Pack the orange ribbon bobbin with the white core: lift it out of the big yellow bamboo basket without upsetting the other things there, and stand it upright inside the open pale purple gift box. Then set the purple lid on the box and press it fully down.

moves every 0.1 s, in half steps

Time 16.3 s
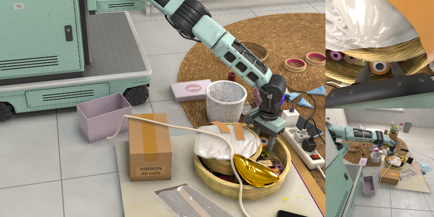C536 R591754551500600500432500574049e527653588

hold
R500494500
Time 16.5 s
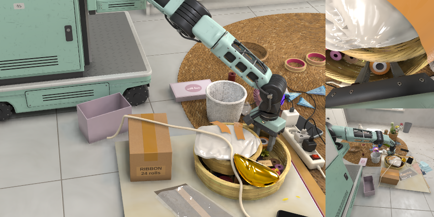C536 R591754551500600500432500574049e527653588

R500484500e496486496
R500468500e496472494
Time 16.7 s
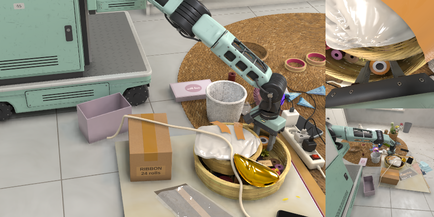C536 R591752551500600500432500574049e526652587

R500454500e496458494
R500450500e498454496
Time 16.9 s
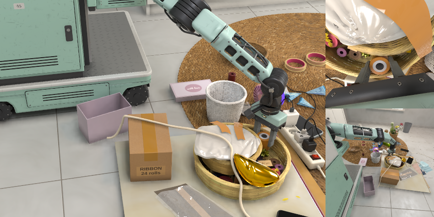C536 R591747551500600500432500574049e526648586

R500460500e498462500
R500466500e498468502
